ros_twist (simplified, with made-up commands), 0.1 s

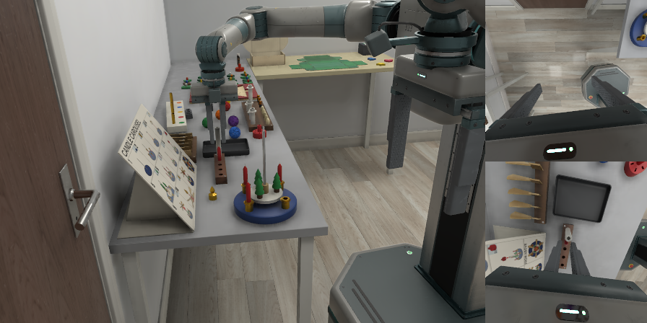R 604 -232 92, 0 0 -100, -99 14 0, 22. L 414 441 260, 0 0 -100, 0 -100 0, 128. Base. Camera 766 892 541, -18 -89 -42, -97 22 -4

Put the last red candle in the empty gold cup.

right_twist: {linear: {x: 0.003, y: -0.002, z: -0.038}, angular: {x: 0.00, y: 0.00, z: 0.00}}
right_gripper: {position: 0.022}
left_twist: {linear: {x: 0.000, y: 0.000, z: 0.000}, angular: {x: 0.00, y: 0.00, z: 0.00}}
left_gripper: {position: 0.128}
cmd_vel: {linear: {x: 0.000, y: 0.000}, angular: {z: 0.00}}
